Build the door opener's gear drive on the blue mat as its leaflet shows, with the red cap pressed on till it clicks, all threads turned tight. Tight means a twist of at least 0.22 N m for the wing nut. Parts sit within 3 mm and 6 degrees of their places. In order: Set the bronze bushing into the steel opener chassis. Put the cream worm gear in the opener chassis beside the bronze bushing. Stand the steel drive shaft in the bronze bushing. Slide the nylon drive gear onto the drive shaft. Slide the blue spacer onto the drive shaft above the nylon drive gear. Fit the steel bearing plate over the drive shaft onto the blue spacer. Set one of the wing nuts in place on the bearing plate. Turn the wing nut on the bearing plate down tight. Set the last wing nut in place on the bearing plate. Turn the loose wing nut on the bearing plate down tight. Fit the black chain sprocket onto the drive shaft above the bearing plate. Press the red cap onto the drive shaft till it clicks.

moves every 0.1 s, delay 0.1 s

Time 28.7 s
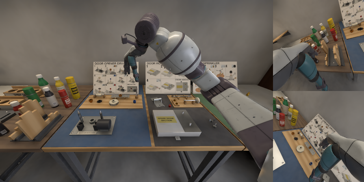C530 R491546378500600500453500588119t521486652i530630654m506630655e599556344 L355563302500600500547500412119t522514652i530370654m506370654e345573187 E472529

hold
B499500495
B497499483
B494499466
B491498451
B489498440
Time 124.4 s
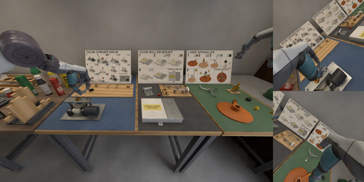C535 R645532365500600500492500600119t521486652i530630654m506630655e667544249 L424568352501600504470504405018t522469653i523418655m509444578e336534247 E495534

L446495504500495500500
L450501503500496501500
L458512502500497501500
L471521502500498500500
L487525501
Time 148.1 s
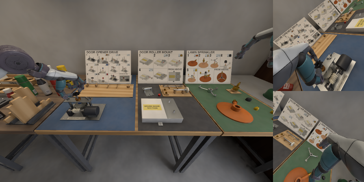C535 R645533365500600500492500600119t521486652i530630654m506630655e667544249 L411578353503600501456502410018t524469633i525416636m509446584e333539238 E495534

L499506499
L500506500
L500506500
L500506500
L500505500
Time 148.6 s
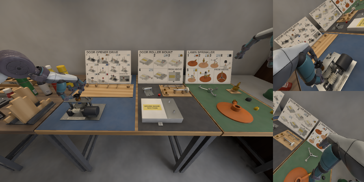C535 R645533365500600500492500600119t521486652i530630654m506630655e667544249 L411581353504600502458503409018t524469633i525416636m509446584e332540236 E495534

L501505500
L501505500
L500506500
L500505500
hold
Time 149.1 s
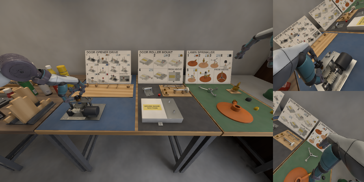C535 R645533365500600500492500600119t521486652i530630654m506630655e667544249 L411584353504600502458503410018t524469633i525416636m509446584e332541236 E495534

hold
Lt500499500i500502499e500496500
L500502500t500499500i500501500
Lt500501500i500499500
L500501500
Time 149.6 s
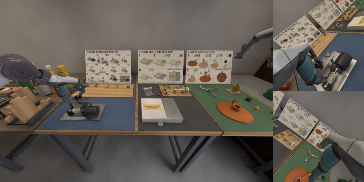C535 R645533365500600500492500600119t521486652i530630654m506630655e667544250 L411584353504600502458503410019t524470633i525415636m509446584e332540236 E495534

L500500500t500502500i500498500
L500498500t500502500
L500490500t500505500i499496500
L500482500t500503500i499496500m500500502
L500474500t500501500m500500505
L500472500m500500507
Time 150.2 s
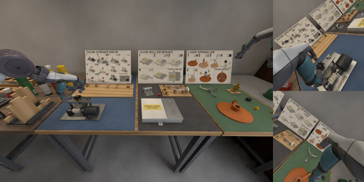C535 R645533365500600500492500600119t521486652i530630654m506630655e667544249 L411579353504600502458503410026t524474633i525410636m508446585e332539236 E495534

L500481500i500500499m500500506
L500493500
hold
Lm500500501
L502501501t500498500i500501500
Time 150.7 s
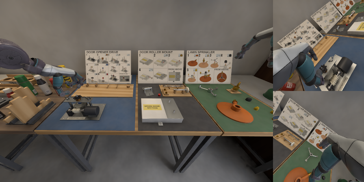C535 R645533365500600500492500600119t521486652i530630654m506630655e667544249 L411573353504600502458503410025t524473633i525410635m508446592e333538237 E495534

L516503505t500495500i500505500
L532505509500499500500e508495524
L545507513i500505500
L551507514500499501500t500498500i500504500
L552509514499499501500
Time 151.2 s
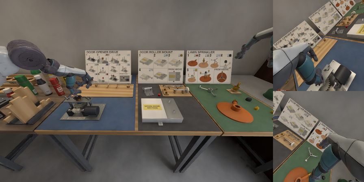C535 R645532365500600500492500600119t521486652i530630654m506630655e667544250 L426575358504600502459503409017t524469633i525416635m508446593e336536246 E495534

L552508515t500498500i500502500e522498544
L552508515500499500500t500501500e524497543
L552508514t500499499i500503499m500500499e526499542
L552508514501499501500t500499500i500500501m500499500e529499542
L552508515t500499500i500501500e531499541
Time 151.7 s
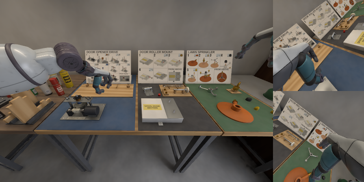C535 R645532365500600500492500600119t521486652i530630654m506630655e667544250 L454579365503600500460501408014t524467633i526419635m508446592e348536270 E495534

L552508515500499500500t500499500i500499500m500500501e533501540
L552509514500499500500t500499500e536501539
L552508514i500499500e538499537
L553507514501499500500
L552508514
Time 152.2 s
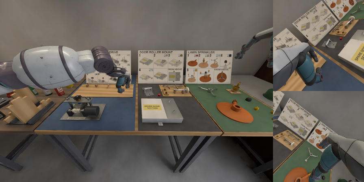C535 R645533365500600500492500600119t521486652i530630654m506630655e667544249 L482584373502600500462501408013t524466633i526418635m508446593e367536292 E495534

L552508515500499500500e543502532
L552508515500499500500e545500530
L552507515501499501500e545501527
L552508515e547503525
L552508514501499500500e547503522
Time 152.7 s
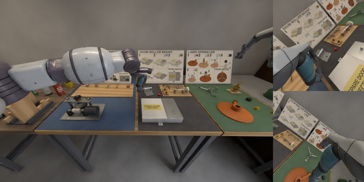C535 R645532365500600500492500600119t521486652i530630654m506630655e667544250 L512588382501600500463500407013t524466633i526418635m508446593e396536311 E495534

L551508514e549503520
L551508515501499500500e551503518
L548512514501499500500e548505515
L543515512501499500500e542507511
L526519508
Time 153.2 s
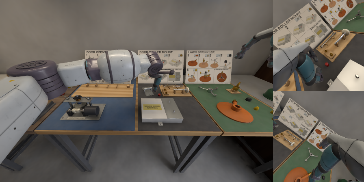C535 R645533365500600500492500600119t521486652i530630654m506630655e666544250 L538594389500600499465499406013t524466633i526418635m508446593e422539320 E495534

L510521504
L500515501
hold
hold
L500499500500500500500
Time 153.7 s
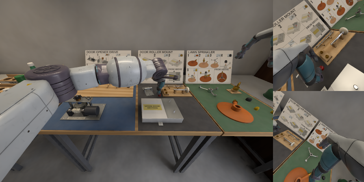C535 R645532365500600500492500600119t521486652i530630654m506630655e667544250 L541600390500600500466500406013t524466633i526418635m508446593e425542321 E495534

L500502500
L500510500
L500518499
L501519499
L501516500e501506500
